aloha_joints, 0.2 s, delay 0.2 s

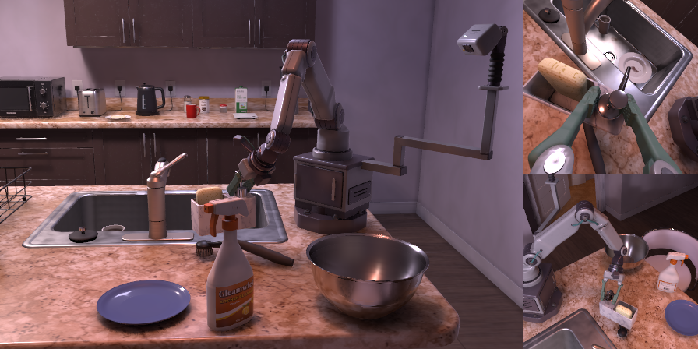R joints -15 46 106 -47 62 -29, 374 -48 185, -14 -71 -69, -98 18 2, 35. Camera 1377 889 574, -74 -63 -25, -65 76 1
[-0.256, 0.810, 1.848, -0.823, 1.088, -0.511, 0.35]

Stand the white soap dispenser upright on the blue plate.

[-0.246, 0.871, 1.678, -1.091, 0.948, -0.758, 0.25]
